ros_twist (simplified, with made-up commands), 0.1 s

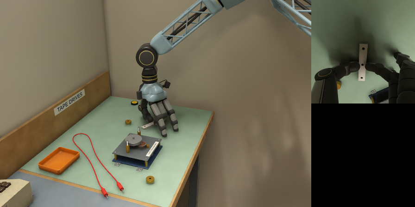R 731 -208 10, -8 5 -100, -86 50 10, 12, tips 0 -20 158, 30 94 176, 0 15 161, -30 95 176. Camera 361 792 610, 31 -85 -43, -94 -33 -2

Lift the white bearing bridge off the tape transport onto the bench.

twist: {linear: {x: 0.000, y: 0.000, z: 0.000}, angular: {x: 0.00, y: 0.00, z: 0.00}}
gripper: {position: 0.011}
thumb: {thumb_x: 0.000, thumb_y: -0.030, thumb_z: 0.010}
index: {index_x: 0.000, index_y: 0.000, index_z: 0.000}
middle: {middle_x: 0.000, middle_y: 0.040, middle_z: 0.010}
ring: {ring_x: 0.000, ring_y: 0.000, ring_z: 0.000}
